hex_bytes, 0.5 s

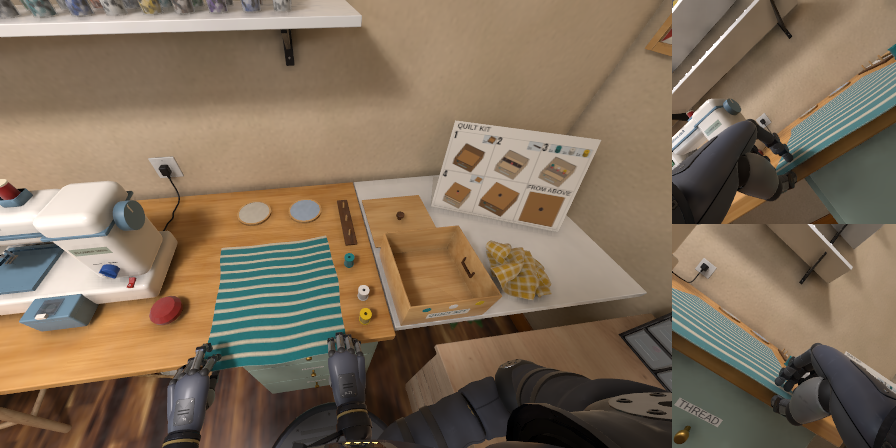R -2 653 186, -10 72 69, -9 -70 71, 13, tips 15 33 124, 22 61 126, 4 61 126, -12 60 122, -27 61 109. L -281 653 147, -10 72 69, 10 70 -71, 24, tips 15 -33 125, 21 -61 126, 4 -84 125, -12 -57 122, -28 -58 110. Base. Head -8 48. Camera 657, 0 74 67, 100 0 0

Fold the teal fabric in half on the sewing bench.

8018077E8800800800FFF7FF85C8037FA7ED7FE7FE7B77F580079D8027FD79C8018017FE7DD800800800E4A8057817E67F98407F78038198067FA7F87FC7FD803802800800800800800
